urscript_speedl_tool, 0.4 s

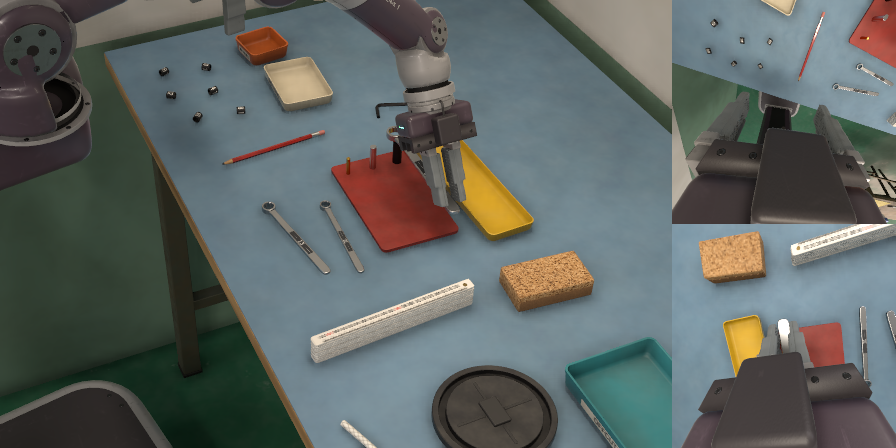R 161 992 1178, 21 87 -45, -92 2 -39, 17. L -166 832 1396, 0 100 0, 55 0 -83, 94. Camera 1069, 0 66 75, 100 -1 0

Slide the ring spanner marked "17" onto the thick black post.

speedl(in_tool([-0.003, -0.020, 0.006, 0.00, 0.00, 0.00]), a=5) # right
rq_move(255) # right
speedl(in_tool([0.000, 0.000, 0.000, 0.00, 0.00, 0.00]), a=5) # left
rq_move(0) # left
